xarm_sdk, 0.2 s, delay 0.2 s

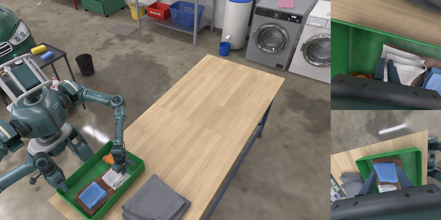R 408 -196 202, 26 0 -96, -96 0 -26, 51. L 531 105 63, 0 -1 -100, 2 -100 1, 9. Base. Camera 1258 -352 1350, -45 56 -69, 80 60 -4
right.set_servo_cartesian([408.1, -196.4, 202.2, -164.7, -0.2, -89.9])
right.set_gripper_position(396)
left.set_servo_cartesian([531.1, 104.9, 62.7, 179.6, 0.0, 1.4])
left.set_gripper_position(73)
base.move(0.0, 0.0, 0.0)

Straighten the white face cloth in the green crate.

right.set_servo_cartesian([408.0, -196.1, 202.2, -164.7, -0.2, -89.9])
left.set_servo_cartesian([531.3, 105.0, 60.3, 179.1, 0.0, 0.9])
left.set_gripper_position(189)
base.move(-0.2, 0.0, 0.0)
